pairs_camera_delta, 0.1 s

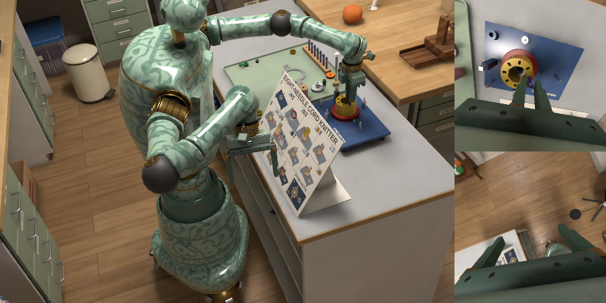R 72 66 1332, 16 94 31, -98 17 -3, 110. L 445 -199 1759, 13 73 67, 30 62 -73, 17. Base. Camera 1241, -12 -73 -68

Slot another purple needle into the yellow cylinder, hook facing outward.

R: position x=+0 y=+0 z=+0 | L: position x=-1 y=-9 z=-7 | base forward=+0 left=+0 turn_left=+0.0
